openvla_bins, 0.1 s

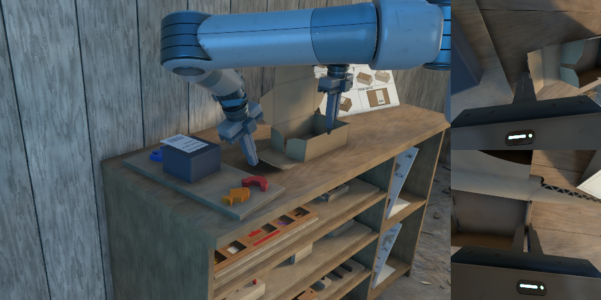R 354 -88 1519, -2 91 41, 74 -26 62, 9. L 78 29 1294, 27 74 62, 69 -60 41, 0. Base. Camera 583, 3 -91 -41

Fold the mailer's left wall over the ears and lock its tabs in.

128 128 128 128 128 128 1 134 126 134 128 128 128 0 128 128 128
